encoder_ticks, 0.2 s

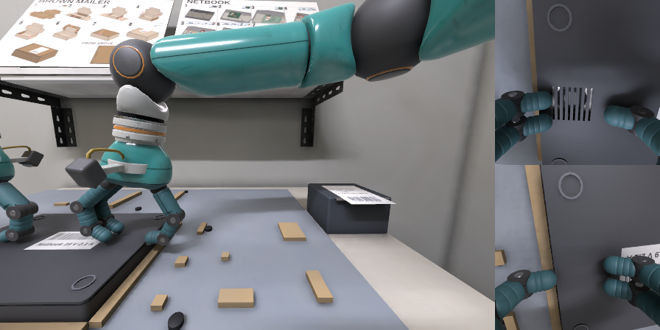R joints 118 18 -82 86 92 -73 3, 416 169 834, 0 17 -99, 0 99 17, 41, tips 0 -28 130, 12 31 130, -12 31 130. L joints 64 100 -46 119 -86 77 -50, 413 381 833, 0 0 -100, 1 -100 0, 45, tips 0 32 129, 12 -30 130, -12 -30 130. Torso joints 392. Base. Head 0 8. Camera 189 0 978, 99 0 -14, 0 -100 0
3387,2254,1115,3025,3091,1216,2077,41,0,-28,130,12,31,130,-12,31,130,2776,3187,1525,3402,1073,2924,1479,45,0,32,129,12,-30,130,-12,-30,130,392,0,0,2048,2047,2138

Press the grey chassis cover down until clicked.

3384,2268,1116,3041,3089,1216,2078,42,0,-29,130,12,31,131,-12,31,131,2774,3188,1524,3401,1073,2922,1476,47,0,33,130,12,-32,131,-12,-31,131,392,0,0,2048,2047,2138
